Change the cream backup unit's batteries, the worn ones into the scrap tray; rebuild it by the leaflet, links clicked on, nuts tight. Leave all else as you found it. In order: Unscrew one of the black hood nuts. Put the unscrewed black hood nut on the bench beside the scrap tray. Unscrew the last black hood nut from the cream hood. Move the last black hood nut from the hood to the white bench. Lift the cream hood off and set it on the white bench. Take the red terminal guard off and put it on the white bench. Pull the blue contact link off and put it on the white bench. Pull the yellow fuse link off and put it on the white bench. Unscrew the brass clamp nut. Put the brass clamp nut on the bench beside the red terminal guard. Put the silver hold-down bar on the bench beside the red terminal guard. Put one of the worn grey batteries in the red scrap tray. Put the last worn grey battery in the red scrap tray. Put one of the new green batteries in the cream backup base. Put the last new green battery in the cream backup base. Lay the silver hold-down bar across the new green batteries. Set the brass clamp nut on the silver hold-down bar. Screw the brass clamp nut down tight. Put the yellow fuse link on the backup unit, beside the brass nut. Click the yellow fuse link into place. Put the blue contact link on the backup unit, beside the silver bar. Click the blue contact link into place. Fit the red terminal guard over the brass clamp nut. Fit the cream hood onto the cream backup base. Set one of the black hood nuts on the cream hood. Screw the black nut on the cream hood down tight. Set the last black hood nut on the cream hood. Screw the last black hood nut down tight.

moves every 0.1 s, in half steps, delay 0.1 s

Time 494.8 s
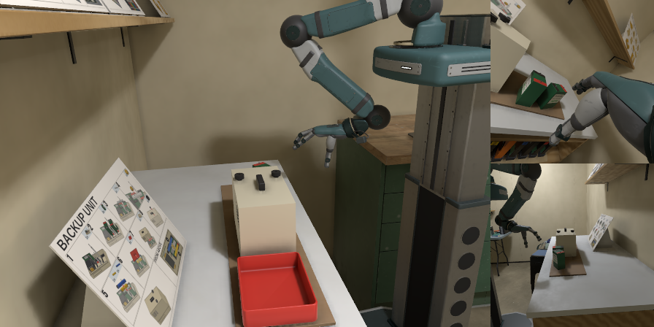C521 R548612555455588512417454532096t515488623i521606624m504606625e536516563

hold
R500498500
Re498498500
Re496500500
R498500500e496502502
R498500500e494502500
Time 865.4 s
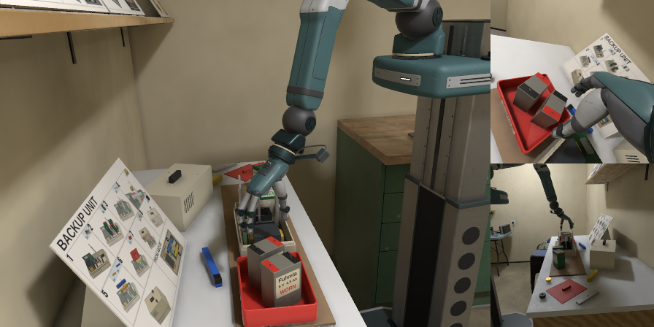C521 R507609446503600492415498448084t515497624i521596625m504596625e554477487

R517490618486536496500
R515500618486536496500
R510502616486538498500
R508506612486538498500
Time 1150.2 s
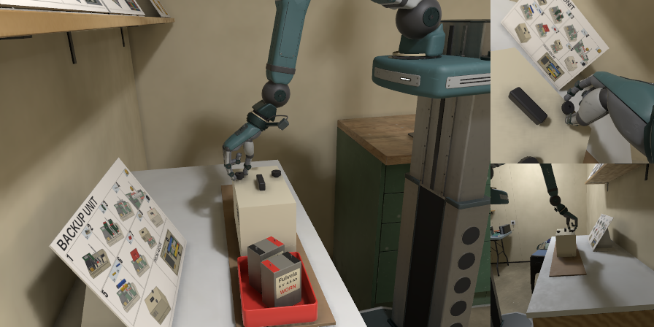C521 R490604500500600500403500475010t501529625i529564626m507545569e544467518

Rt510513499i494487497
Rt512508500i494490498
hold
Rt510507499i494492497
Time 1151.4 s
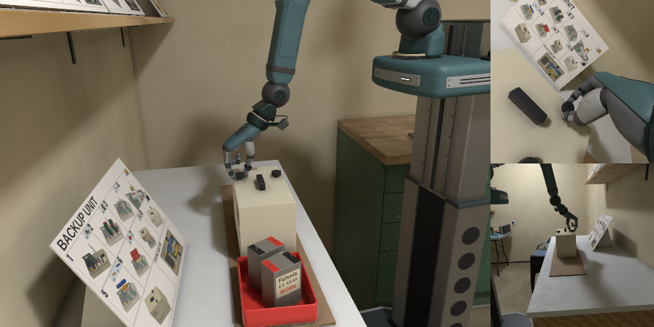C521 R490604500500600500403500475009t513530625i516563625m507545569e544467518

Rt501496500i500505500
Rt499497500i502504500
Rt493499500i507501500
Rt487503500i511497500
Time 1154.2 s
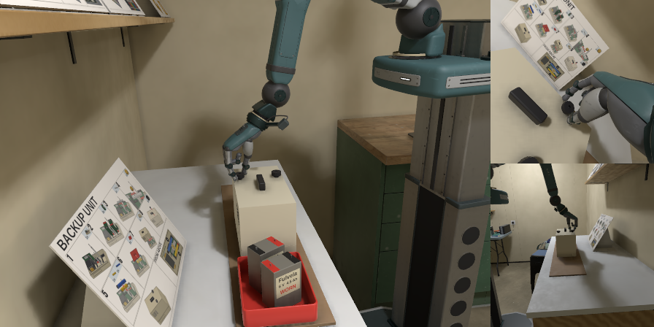C521 R490604500500600500403500475006t499532625i531561625m507545569e544467518

Rt511508499i494491497
Rt511507499
Rt511507499i495491497
Rt512508498i495491496
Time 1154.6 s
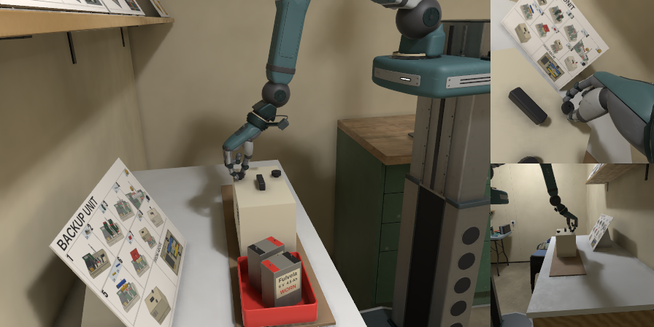C521 R490604500500600500403500475002t502535624i527559625m507545569e544467518

Rt512509497i494491496
Rt513510497i494491496
Ri494490496
Rt512512496i495489496
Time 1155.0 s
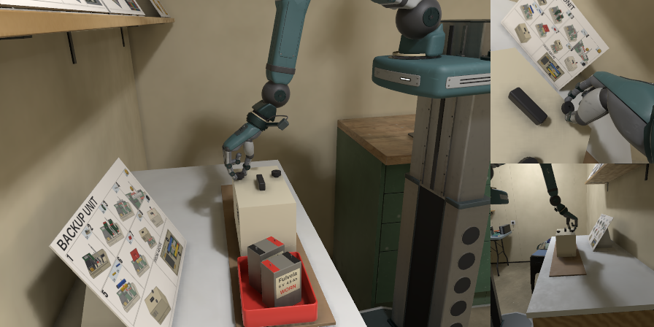C521 R490604500500600500403500475007t506531624i522562625m507545569e544467518

hold
Rt505500500i497501500
Rt503498500i499503500
Rt502496500i500504500
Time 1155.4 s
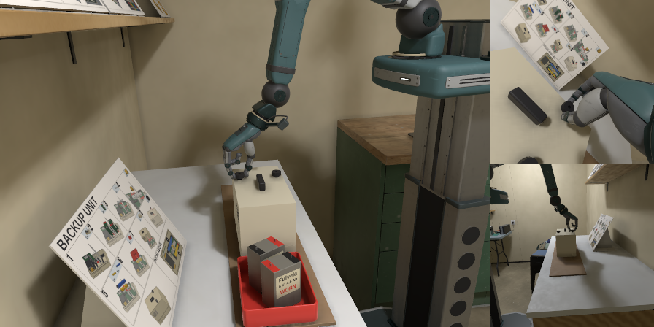C521 R490604500500600500403500475011t513528625i515564625m507545569e544467518

Rt498498499i503503499
Rt492500500i508500500
Rt487504500i513496500
Rt487507500i513493500
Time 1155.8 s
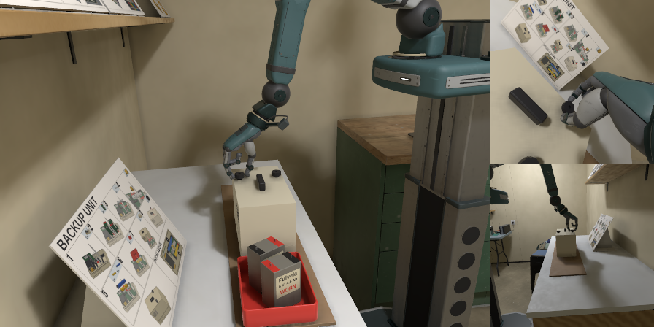C521 R490604500500600500403500475016t511526624i519568625m507545569e544467518

Rt493508500i507492500
Rt501510499i499491498
Rt508513499i494488497
Rt510513498i493488496
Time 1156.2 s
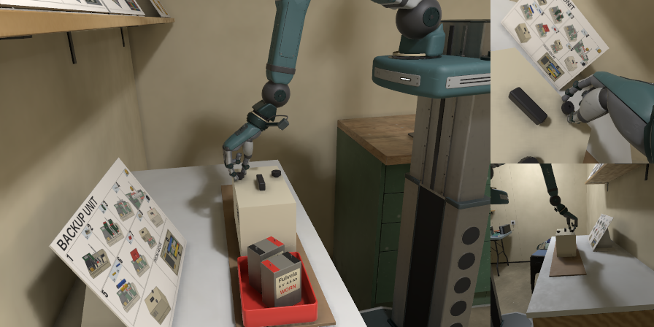C521 R490604500500600500403500475003t500534624i530559625m507545569e544467518

Rt511508499i494491497
Rt511508499
Rt512508498i495491496
Rt512509497i494491496
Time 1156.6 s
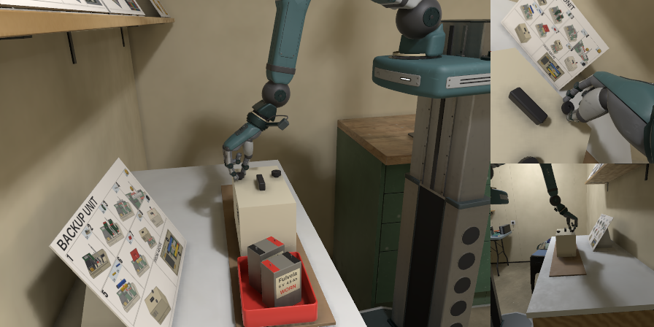C521 R490603500500600500403500475003t503534625i527559625m507545569e544467518

Rt513510497i494491496
Rt513511497i494490496
Rt512512496i495489496
Rt510513496i496488496
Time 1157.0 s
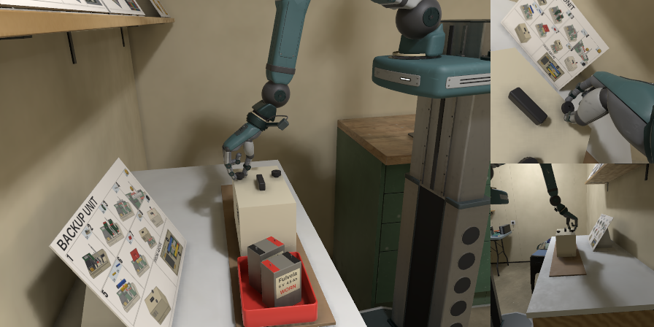C521 R490604500500600500403500475008t509530625i521563625m507545569e544467518

hold
Rt502510497i500491497
Rt500501499i500499499
Rt500496499i500505500
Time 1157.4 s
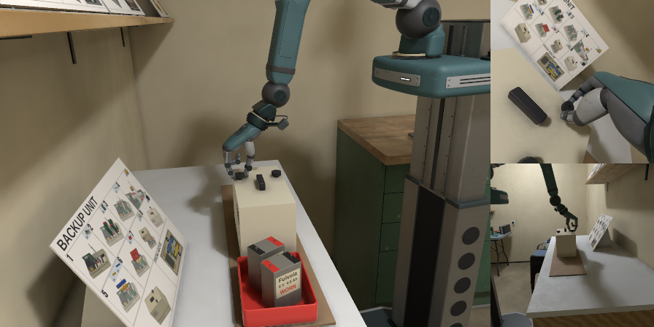C521 R490604500500600500403500475010t515529625i515564625m507545569e544467518

Rt500496500
hold
hold
hold
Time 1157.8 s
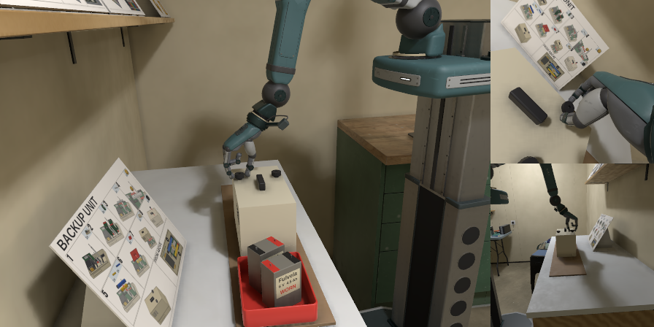C521 R490604500500600500403500475017t514525624i515569625m507545569e544467518

hold
Rm500500502
Rt501500500m499499504
hold
R500500502502498500500m499499503
R502502502502496500500
R500502500502496500500m500500501
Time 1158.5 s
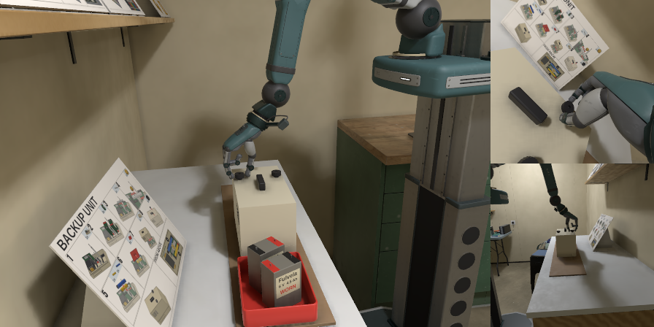C521 R490604500500600500403500475016t515525624i515569625m506543573e544467518

R500502500502496500500
R500502500502496502500
hold
hold
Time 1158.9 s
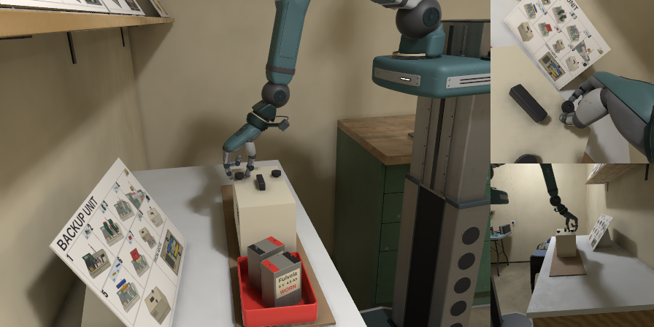C521 R490604500499600502404500472016t515525624i515569625m506543574e544467518

hold
Rt500505500i500495500
hold
Rt500505500i500495500
Rt500504500i499500500
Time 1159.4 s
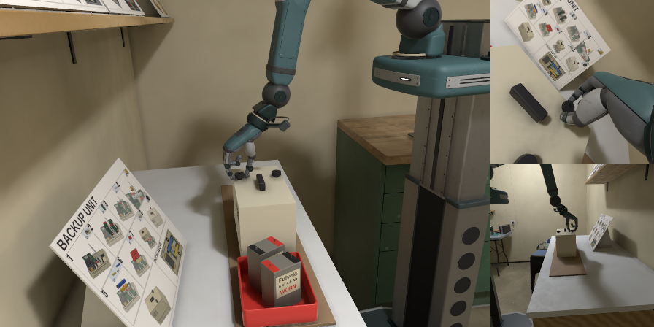C521 R490604500499600502404500472011t515528624i515566626m506543574e544468518

Rt500503499i500496499
Rt500507498i501491498m500500497
Rt501511496i502487496
Rm500500497
Rt501512497i502488497m500500497
Rm500500497
Rm500500497
